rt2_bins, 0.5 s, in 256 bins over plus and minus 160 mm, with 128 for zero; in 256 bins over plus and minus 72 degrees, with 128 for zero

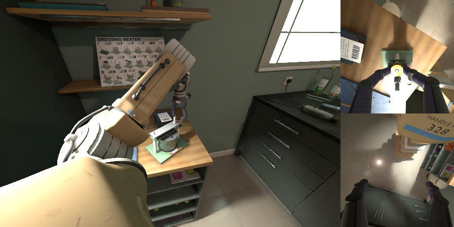R 256 -203 425, 0 0 -100, 0 100 0, 126, tips 0 -74 146, 0 74 147. L 398 580 166, 0 0 -100, 23 -97 0, 25, tips 0 20 146, 0 -21 146. Base. Head 61 31. Camera 62 80 567, 42 75 -52, 87 -49 0

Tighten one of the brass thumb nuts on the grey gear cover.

0 128 128 128 128 128 128 0 128 128 128 128 128 128 128 129 128 128 128 50 195 128 139 131 128 113 132 128 128 128 128 128
